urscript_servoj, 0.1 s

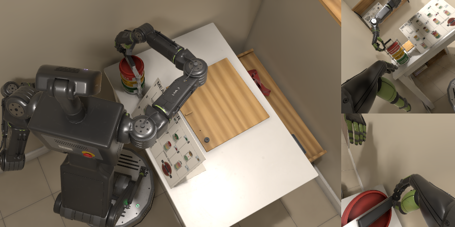R joints 87 27 -97 88 100 -46 -20, 497 9 227, 0 1 -100, 24 97 1, 19, tips 14 30 124, 24 63 125, 7 63 126, -10 42 57, -22 42 51. L joints -34 12 38 132 86 -85 -67, 234 252 143, 21 -31 -93, -55 75 -37, 96, tips 15 12 123, 21 -106 124, 4 -106 125, -13 -107 122, -28 -104 102. Torso joints 475. Base. Camera -356 -372 1650, 39 6 -92, 24 -97 4
servoj([1.5154, 0.4659, -1.6880, 1.5376, 1.7441, -0.8017, -0.3517]) # right
rq_move(206) # right
set_thumb([0.014, 0.030, 0.124]) # right
set_index([0.024, 0.063, 0.125]) # right
set_middle([0.007, 0.063, 0.126]) # right
set_ring([-0.010, 0.042, 0.057]) # right
set_little([-0.022, 0.042, 0.051]) # right
servoj([-0.6015, 0.2085, 0.6589, 2.2986, 1.4940, -1.4774, -1.1669]) # left
rq_move(0) # left
set_thumb([0.015, 0.012, 0.123]) # left
set_index([0.021, -0.106, 0.124]) # left
set_middle([0.004, -0.106, 0.125]) # left
set_ring([-0.013, -0.107, 0.122]) # left
set_little([-0.028, -0.104, 0.102]) # left
set_torso([0.475])
set_base([0.000, 0.000, 0.0000])

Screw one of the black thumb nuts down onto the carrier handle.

servoj([1.5161, 0.4653, -1.6883, 1.5367, 1.7439, -0.8028, -0.3528]) # right
rq_move(202) # right
set_thumb([0.014, 0.028, 0.124]) # right
set_index([0.024, 0.065, 0.125]) # right
set_middle([0.007, 0.065, 0.126]) # right
set_ring([-0.011, 0.042, 0.056]) # right
set_little([-0.021, 0.041, 0.052]) # right
set_base([0.000, 0.000, 0.0001])
